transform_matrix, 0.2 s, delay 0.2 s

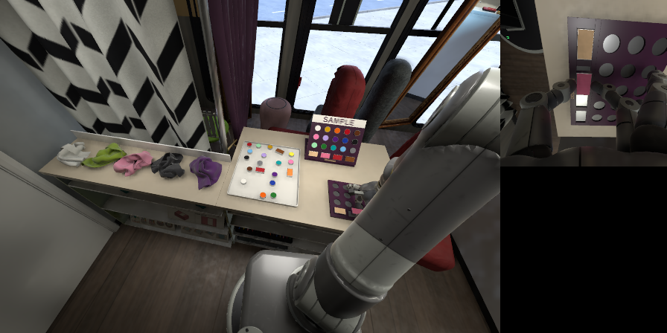R 395 -267 52, 2 0 -100, 99 -10 2, 25, tips 0 -25 176, 30 114 166, 0 23 178, -30 113 166. Base. Camera 15 165 771, 62 6 -78, 10 -99 0
matrix: 0.098 0.995 0.019 0.395 0.995 -0.098 -0.002 -0.267 0.000 0.019 -1.000 0.052; gripper: 0.025; thumb: 0.000 -0.025 0.176; index: 0.030 0.114 0.166; middle: 0.000 0.023 0.178; ring: -0.030 0.113 0.166
base: 0.000 0.000 0.000

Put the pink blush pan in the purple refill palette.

matrix: 0.101 0.995 0.020 0.394 0.995 -0.101 -0.004 -0.266 -0.002 0.020 -1.000 0.044; gripper: 0.010; thumb: 0.000 -0.023 0.175; middle: 0.000 0.020 0.177
